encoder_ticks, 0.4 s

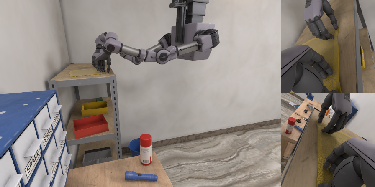R joints 60 8 71 41 -109 -46, 659 -241 1315, 0 0 -100, 48 88 0, 32, tips 15 23 125, 23 70 125, 5 70 125, -13 70 122, -33 71 109. L joints 69 -13 40 -155 87 128, 667 -66 1315, 0 0 -100, -39 92 0, 32, tips 15 -23 124, 23 -70 126, 5 -70 125, -13 -70 122, -33 -72 110. Torso joints 680. Base. Camera 904 989 1492, -40 -86 -31, -90 43 -2
2729,2139,2856,2511,803,1523,32,15,23,125,23,70,125,5,70,125,-13,70,122,-33,71,109,2829,1899,2501,285,3034,3501,32,15,-23,124,23,-70,126,5,-70,125,-13,-70,122,-33,-72,110,680,0,0,2048

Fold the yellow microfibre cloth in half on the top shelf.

2721,2138,2860,2510,808,1521,32,15,23,124,23,70,125,5,71,125,-13,70,122,-33,71,109,2827,1901,2494,286,3030,3498,32,15,-23,124,23,-71,125,5,-70,125,-13,-70,122,-33,-71,110,680,0,0,2048
